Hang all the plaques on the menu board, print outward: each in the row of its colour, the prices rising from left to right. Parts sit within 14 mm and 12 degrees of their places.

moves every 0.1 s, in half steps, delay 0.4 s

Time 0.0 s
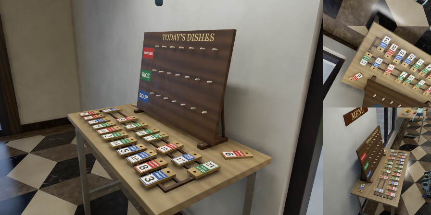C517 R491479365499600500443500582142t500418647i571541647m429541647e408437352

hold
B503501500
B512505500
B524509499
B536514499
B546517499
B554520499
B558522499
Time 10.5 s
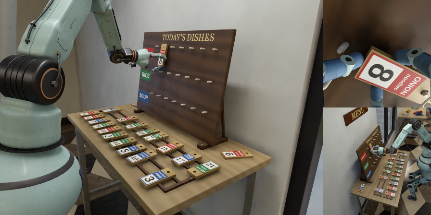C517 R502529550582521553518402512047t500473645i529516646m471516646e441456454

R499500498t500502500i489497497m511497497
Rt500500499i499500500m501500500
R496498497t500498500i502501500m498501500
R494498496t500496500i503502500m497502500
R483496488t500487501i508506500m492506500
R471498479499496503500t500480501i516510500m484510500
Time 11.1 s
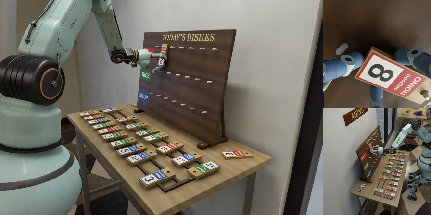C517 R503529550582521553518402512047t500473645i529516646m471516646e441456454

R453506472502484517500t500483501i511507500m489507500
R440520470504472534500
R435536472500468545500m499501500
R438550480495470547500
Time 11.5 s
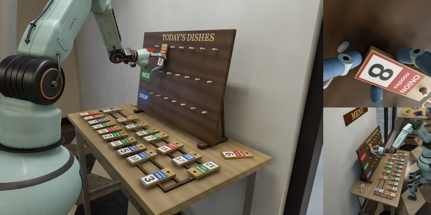C517 R501528549582521553518402512056t500468645i533518646m467518646e440455453

R442560487491474549500t500499500
R444568490487478549500
R445572494482482549500
R447572497480484548500
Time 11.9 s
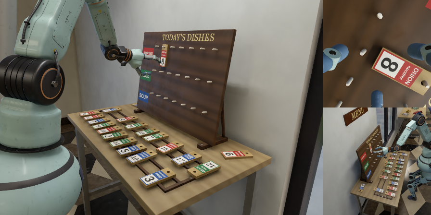C517 R490532544569533564532406514084t500451646i544525647m456525646e439447443

R450574498473488545500
R453576499470490542500
R459562503474492533500
R470550502475496522500
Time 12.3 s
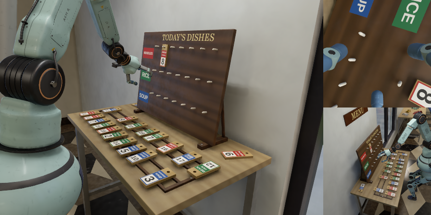C517 R477545541541557571559424527085t500450646i544525647m456525646e440446439

R474546502475496517500
R472550503472498516500
R463568507464498518500
R455586509454500516500
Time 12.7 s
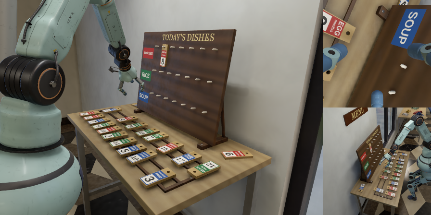C517 R464563540512580559577455546085t500450646i544525647m456525646e443450445

R455596509448502508500
R459594507446504500500
R475572504460504496500
R487546502477504494500
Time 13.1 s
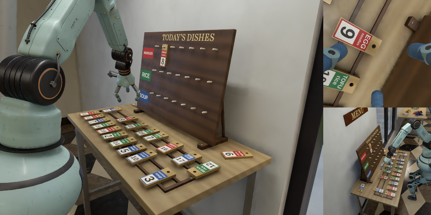C517 R458575540499592540580477555085t500450646i544525646m456525646e444458455

R496522500488502495500
hold
hold
hold
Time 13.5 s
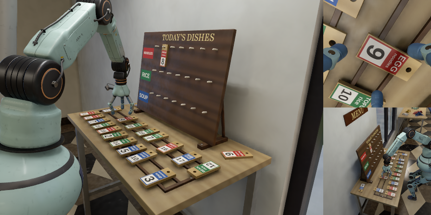C517 R450593541497600507582498557085t500450646i544525646m456525646e441476472

R500520500t500512500i490494500m510494500
R500538500
R500540500t500512500i490494500m510494500
R500532500t500511500i490494500m510494500
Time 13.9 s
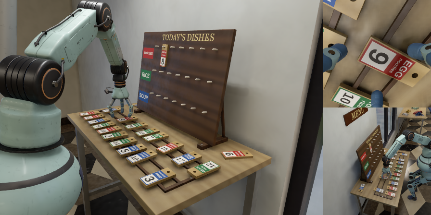C517 R449597541500600499583500556085t500450646i544525646m456525646e440480475

R500520500t500502500i497498500m503498500
R500512500t500507499i491495498m509495498
Rt500501500i498499500m503499500
Rt500508498i490495497m510495497
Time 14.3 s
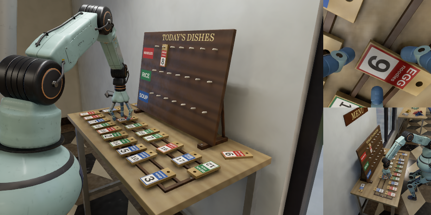C517 R449602541500600499583500556066t500460646i536521647m464521647e440484476

Rt500512496i484492494m516492494
Rt500515495i480489492m520489492
Rt500513496
Rt500511496i480491493m520491493
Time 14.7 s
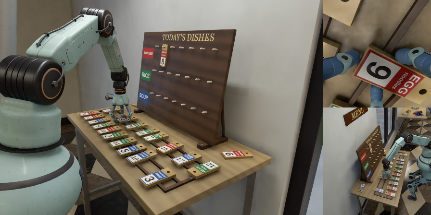C517 R449606541500600499583500556051t500468646i530517646m470516646e441486477

R500498500t500507497i479494493m520494493
R500484500501500502500t500506498i481496494m519496494
R502466499506500504500t500505498m518496494
R513442494520498504500i481497494m519497494
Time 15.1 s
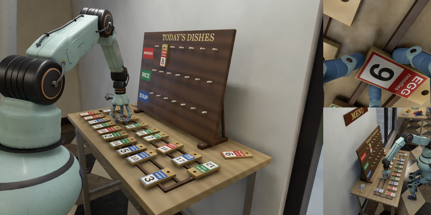C517 R449606541500600499583500556044t500475645i529513645m471513645e441486477

R523424488532496506500i482497495
R534414483539496503500i481497495
R544412480541498497500m519497494
R546414479540500491500t500504499i480497494
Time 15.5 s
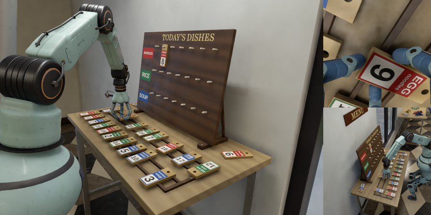C517 R449601541499600503583499556044t500475644i529513645m471513645e441482476

R548414480539502485500t500503499m518497494
R550418479538502478500i481498494
R553418480537504475500t500502499m518498494
R559414479537506466500t500501500m518498495
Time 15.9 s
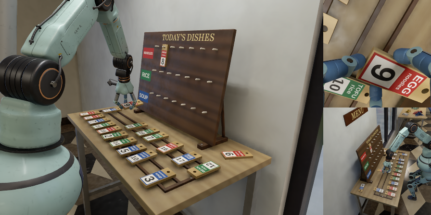C517 R457583538499595532581482556044t500475644i530514646m471514646e445464461

R563414479533508459500
R572414477528514453500i481497494
R572416482523516448500i481498494
R572418486518518446500m519498494
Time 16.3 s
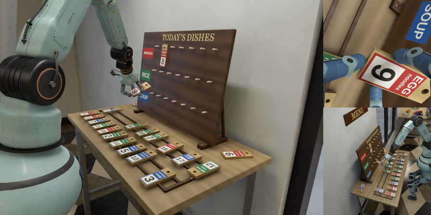C517 R468564535515581557577454545044t500475644i529515646m471515646e444450445

R573420490514522444500t500500499m519499495
R576426495508526445500t500499500i482498494
R574436501504530446500m518499495
R560458508502526459500t500506498i484492494m517492494
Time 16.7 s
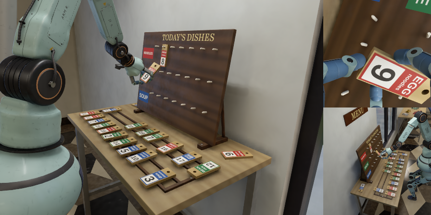C517 R484545531545557568558423527045t500475645i529515646m471515646e441444434

R543480514500518473500t500507497i483491493m518491493
R523492511500510487500
R507498505t500506498i482494494m518493494
hold
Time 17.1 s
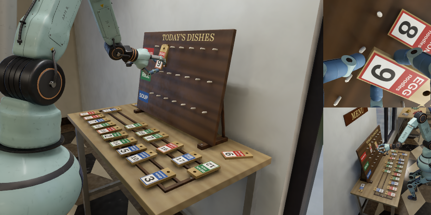C517 R499531529572533561531406515045t500474644i529515646m471516646e441444436

Rt500507498
hold
Rm518494494
R504502503t500506498i483496495
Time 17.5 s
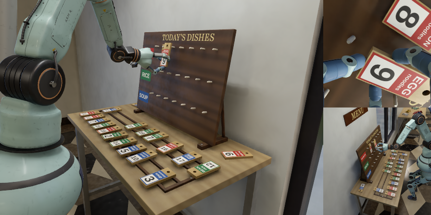C517 R506528530581524554520403513044t500475644i529513645m471514646e442447441

R511504508501502502500t500505498m517495495
R518506513
R521506516i484496495m516496495
R523506515t500504498
R521504514
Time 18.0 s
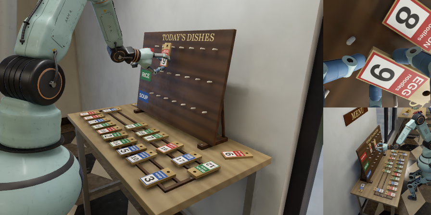C517 R506528531581524554520403513044t500475644i529513645m471514646e442448441

R514502511
Rt500505498i483496495m517495494
Rt500506498i481495494m519495494
Rt500507498m520494493
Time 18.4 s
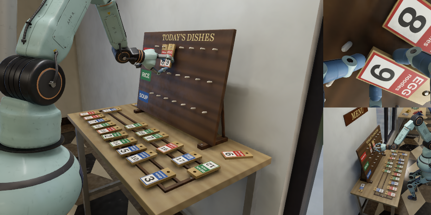C517 R510529534581524553521403513044t500475644i529514645m471514646e444450444

hold
Rt500503499i490497497m510497497
Rt500499500i500499500m500499500
R497500499t500497500i502501500m498501500
R496500497t500496500i503502500m497502500
R489498492t500487501i508507500m492506500
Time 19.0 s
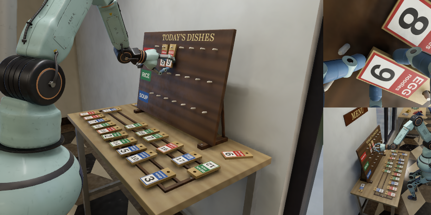C517 R512529535581524554521403513044t500476644i529514646m471514646e445451445

R478496482t500479502i515512500m485511500
R456502471501492511500t500481502i511509501m489509501
R430514459503480528500t500488501m494506500
R415530451503474541500m499502500
R411546453501474547500t500498500
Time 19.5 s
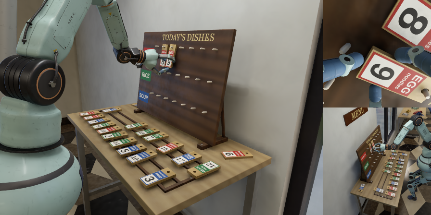C517 R511529534581524554521403513053t500470644i533516646m467516646e444450444

R414558458497478547500
R417564463490482547500
R415568464486484547500
R418570465481486547500
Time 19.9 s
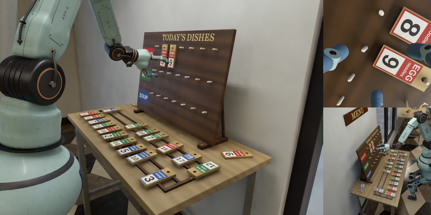C517 R500531528572533561532406514083t500452646i544525647m457525647e440443433

R421572468478488545500
R421576468472490543500
R422576470468492539500
R424576473463494534500
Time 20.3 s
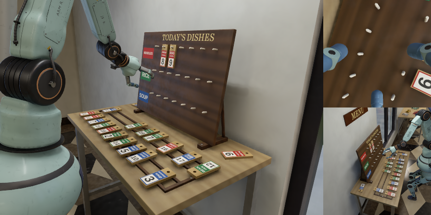C517 R478546518543559568562425525084t500450646i544525647m457525647e438439426

R431568479465494529500
R448552486471496519500
R463538489479498511500
R469534491479498506500
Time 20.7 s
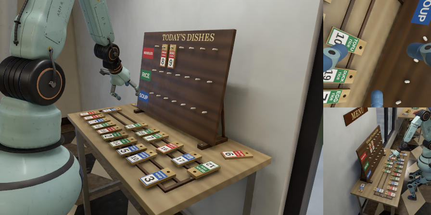C517 R460562511518580557578453541084t500450646i544525647m457525647e438440428

R469536491479498506500
R462542492477498507500
R445570485464496505500
R439588481455494500500
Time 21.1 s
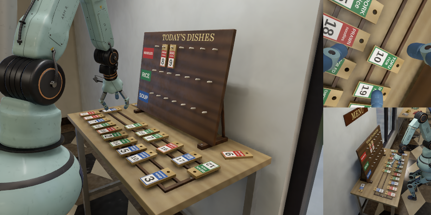C517 R449575507503592540583476551084t500450646i544525647m457525647e439444436

R455576487461496497500
R477550494476500496500
R492524497490500498500
R497506499
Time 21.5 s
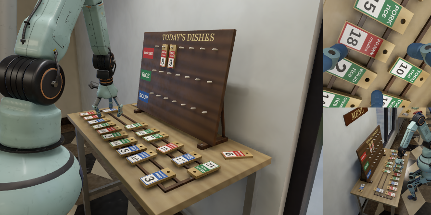C517 R440585503498598520582490556084t500450646i544525647m457525647e438450446

hold
R500500500500500500500
R500506500t500508500i493496500m507496500
R500522500t500512500i490494500m511494500
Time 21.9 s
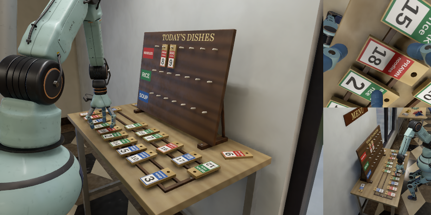C517 R434597501501600500581500558084t500450646i544525647m457525647e435459459

R500536500t500512500i489494500
R500538500t500512500i489494500m511494500
R500530500t500501500i498499500m502499500
R500518500t500505499i493496498m508496498
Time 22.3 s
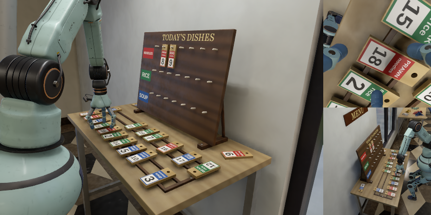C517 R433598501500600500581500558084t500450646i544525647m457525647e435459459

R500508500t500511497i486492495m514492495
R500504500t500517495i479488492m521488492
hold
Rm519491493
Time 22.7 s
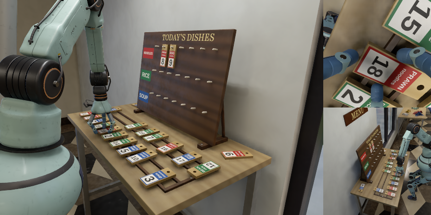C517 R433605501500600499581500558055t500466646i531518647m469518647e436464464

Ri481491493
Ri481492493
Rm519492493
R500496500
R502478499503498501500
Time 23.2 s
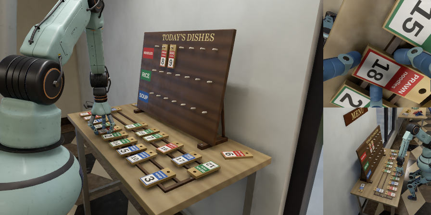C517 R433606501500600500581500558048t500470645i530515646m471515645e436465465

R511454495507498501500
R537428484521500501500
R562414476529502499500
R580414469534506496500i480493493m520493493
R587420468534508492500
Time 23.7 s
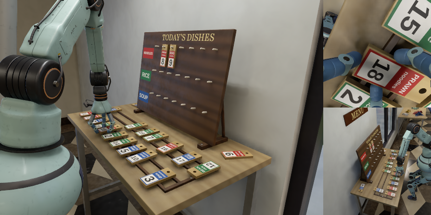C517 R434603501500600501581499559048t500470645i530515646m471515645e436463463

R591424468532508488500
R591428468530508485500
R596430468530508480500
R602428467528510475500
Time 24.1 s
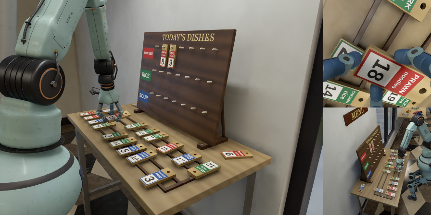C517 R448586496502597523582485555048t500470645i529516646m471515646e440449445

R604428466526512471500
R602432467525512470500
R600436468521510467500
R601438469518510464500
